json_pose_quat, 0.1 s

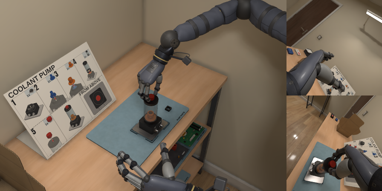R 593 -201 1043, 0 0 -100, 57 82 0, 29, tips 15 25 124, 24 69 125, 7 69 125, -10 40 66, -21 39 59. L 531 205 1227, 60 -79 11, -77 -61 -19, 96, tips 15 12 123, 21 -106 124, 4 -106 125, -13 -107 122, -28 -104 102. Camera 426 673 1860, 16 -72 -68, -97 -23 0
{"right": {"position": [0.593, -0.201, 1.043], "rotation": [0.000, 0.297, 0.955, -0.003], "gripper": 0.029, "thumb": [0.015, 0.025, 0.124], "index": [0.024, 0.069, 0.125], "middle": [0.007, 0.069, 0.125], "ring": [-0.010, 0.040, 0.066], "little": [-0.021, 0.039, 0.059]}, "left": {"position": [0.531, 0.205, 1.227], "rotation": [0.265, 0.564, -0.354, 0.698], "gripper": 0.096, "thumb": [0.015, 0.012, 0.123], "index": [0.021, -0.106, 0.124], "middle": [0.004, -0.106, 0.125], "ring": [-0.013, -0.107, 0.122], "little": [-0.028, -0.104, 0.102]}}

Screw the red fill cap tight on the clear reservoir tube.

{"right": {"position": [0.594, -0.201, 1.043], "rotation": [0.000, 0.122, 0.993, -0.003], "thumb": [0.015, 0.024, 0.124], "middle": [0.006, 0.068, 0.125], "little": [-0.021, 0.039, 0.060]}, "left": {"position": [0.532, 0.206, 1.227], "rotation": [0.265, 0.564, -0.353, 0.698]}}
